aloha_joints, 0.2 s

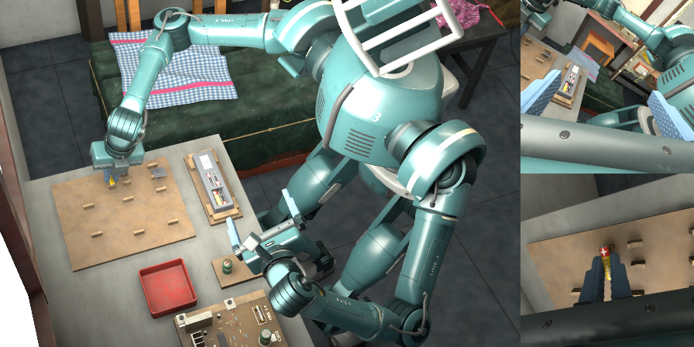R joints 74 49 -79 92 -115 89 148, 532 -299 31, 17 -19 -97, -94 25 -21, 9. L joints 43 30 -21 101 -57 90 -26, 394 78 247, -35 -92 -20, -88 25 40, 110. Torso joints 290. Base. Camera 886 637 1358, -39 -45 -80, -81 58 7
[0.751, 0.528, -0.360, 1.769, -0.987, 1.562, -0.455, 1.00, 1.291, 0.847, -1.378, 1.604, -2.009, 1.559, 2.588, 0.08, 0.290, 0.000, 0.000, 0.000]

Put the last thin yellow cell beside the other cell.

[0.750, 0.528, -0.360, 1.770, -0.987, 1.562, -0.455, 1.00, 1.328, 0.861, -1.368, 1.661, -1.985, 1.612, 2.545, 0.06, 0.290, 0.000, 0.000, 0.000]
